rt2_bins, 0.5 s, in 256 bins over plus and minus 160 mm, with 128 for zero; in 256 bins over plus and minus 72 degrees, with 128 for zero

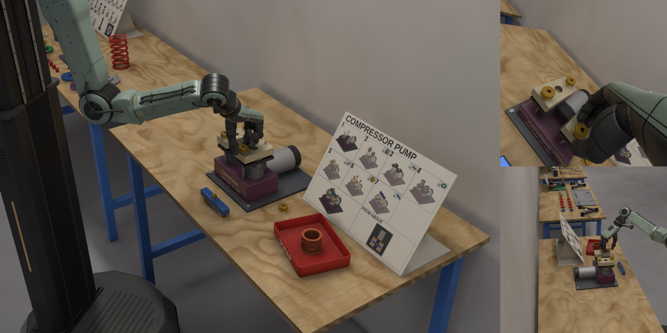R 516 147 190, 1 0 -100, 38 92 0, 34, tips 19 29 149, 30 83 150, 8 82 150, -13 48 79. Base. Camera 1029 -1315 1103, -27 80 -54, 95 31 -1

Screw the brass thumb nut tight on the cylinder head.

0 128 128 128 128 127 192 215 128 133 128 128 119 128 128 119 128 128 128 128 128 128 128
